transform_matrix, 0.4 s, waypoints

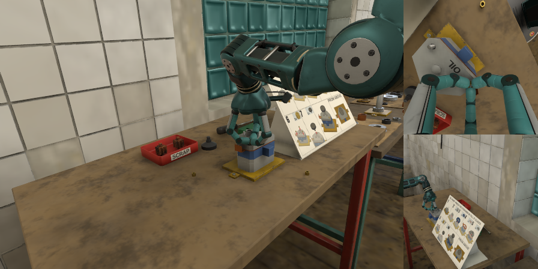R 538 -85 89, 0 1 -100, -45 90 1, 6, tips 0 -11 135, 9 5 135, -10 6 135. Base. Camera 100 351 346, 79 -51 -34, -56 -82 -8
matrix: -0.895 -0.445 -0.005 0.538 -0.445 0.895 0.008 -0.085 0.000 0.010 -1.000 0.089; gripper: 0.006; thumb: 0.000 -0.011 0.135; index: 0.009 0.005 0.135; middle: -0.010 0.006 0.135
base: 0.000 0.000 0.000

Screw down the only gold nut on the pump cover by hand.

matrix: -0.879 0.477 -0.002 0.538 0.477 0.879 0.001 -0.085 0.002 -0.001 -1.000 0.090; gripper: 0.000; thumb: 0.000 -0.005 0.131; index: 0.002 0.001 0.130; middle: -0.003 0.002 0.130
base: -0.001 0.000 0.000
